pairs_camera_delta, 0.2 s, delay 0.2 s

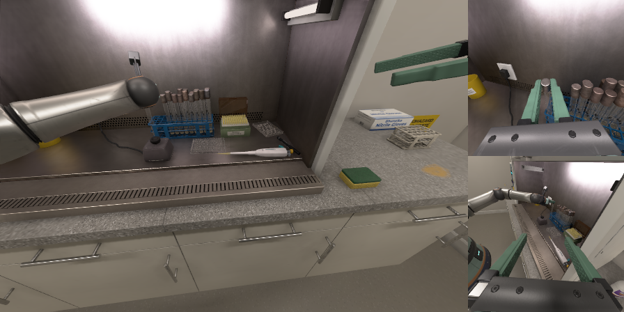R 254 -136 258, -88 3 47, 36 -58 73, 80. L -317 -216 555, -48 -31 82, 87 -30 40, 18. Camera 347, 0 -80 -60

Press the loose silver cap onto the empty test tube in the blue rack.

R: position x=+0 y=+0 z=+0 | L: position x=-3 y=-2 z=+5 rotation rx=-2.3 ry=+0.8 rz=-1.0 grip=-18
